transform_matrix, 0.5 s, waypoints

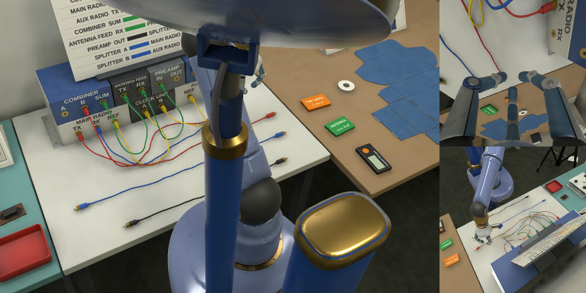R 517 -270 135, 14 -18 -97, 63 -74 23, 24, tips 0 -20 146, 17 10 147, -17 10 146. Base. Camera -390 350 1024, 59 -34 -73, -49 -87 2
matrix: 0.763 0.630 0.143 0.517 0.646 -0.742 -0.176 -0.270 -0.005 0.226 -0.974 0.135; gripper: 0.024; thumb: 0.000 -0.020 0.146; index: 0.017 0.010 0.147; middle: -0.017 0.010 0.146
base: 0.000 0.000 0.000

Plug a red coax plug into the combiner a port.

matrix: 0.994 0.110 -0.001 0.462 0.109 -0.992 -0.056 -0.350 -0.007 0.056 -0.998 0.074; middle: -0.018 0.010 0.147
